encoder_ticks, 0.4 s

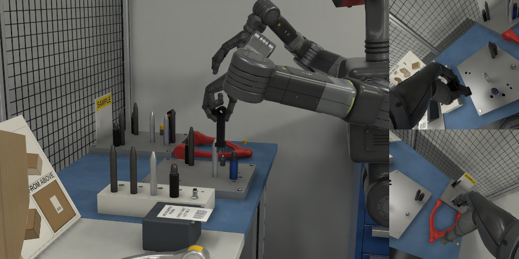R joints 102 60 -60 114 -101 100 -131, 453 -275 315, 0 0 -100, 100 -1 0, 96, tips 15 -12 123, 21 106 124, 4 106 125, -13 107 122, -28 104 102. L joints 109 30 -84 119 71 -95 87, 434 53 230, 0 0 -100, -100 1 0, 14, tips 14 -30 124, 24 -58 126, 6 -59 125, -10 -42 56, -22 -41 52. Torso joints 254. Base. Camera 157 1599 562, 21 -95 -23, -98 -22 0
3211,2736,1369,3342,897,3182,558,96,15,-12,123,21,106,124,4,106,125,-13,107,122,-28,104,102,3293,2391,1097,3407,2859,970,3040,14,14,-30,124,24,-58,126,6,-59,125,-10,-42,56,-22,-41,52,254,0,0,2048

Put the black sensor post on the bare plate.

3210,2736,1369,3343,896,3181,559,96,15,-12,123,21,106,124,4,106,125,-13,107,122,-28,104,102,3313,2156,1088,3293,2865,932,3157,0,18,-55,115,21,-44,121,5,-48,120,-10,-42,55,-21,-41,52,255,0,0,2048
